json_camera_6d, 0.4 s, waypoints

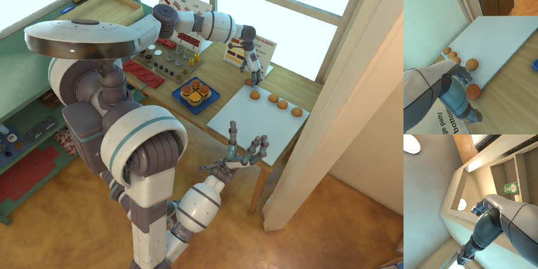R 148 -6 895, 11 -92 -37, 50 37 -78, 119, tips 21 -14 152, 30 130 154, 6 130 154. L 270 -335 1542, -4 44 90, -55 -76 34, 93, tips 21 -1 153, 34 -115 155, 9 -113 154. Base. Camera 1998, -5 -55 -83
{"right": {"position": [0.148, -0.006, 0.895], "rotation": [-0.856, 0.098, -0.508, 0.505, 0.371, -0.779], "gripper": 0.119, "thumb": [0.021, -0.014, 0.152], "index": [0.030, 0.130, 0.154], "middle": [0.006, 0.130, 0.154]}, "left": {"position": [0.270, -0.335, 1.542], "rotation": [-0.833, 0.483, -0.270, -0.553, -0.759, 0.344], "gripper": 0.093, "thumb": [0.021, -0.001, 0.153], "index": [0.034, -0.115, 0.155], "middle": [0.009, -0.113, 0.154]}, "base": [0.000, 0.000, 0.000]}

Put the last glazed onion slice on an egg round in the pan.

{"right": {"position": [0.147, -0.005, 0.895], "rotation": [-0.859, 0.105, -0.501, 0.501, 0.376, -0.780], "gripper": 0.119, "thumb": [0.021, -0.014, 0.152], "index": [0.030, 0.130, 0.154], "middle": [0.006, 0.130, 0.155]}, "left": {"position": [0.270, -0.328, 1.541], "rotation": [-0.457, 0.752, -0.476, -0.889, -0.403, 0.217], "gripper": 0.078, "thumb": [0.021, -0.009, 0.153], "index": [0.034, -0.107, 0.155], "middle": [0.009, -0.106, 0.154]}, "base": [0.000, 0.000, 0.000]}
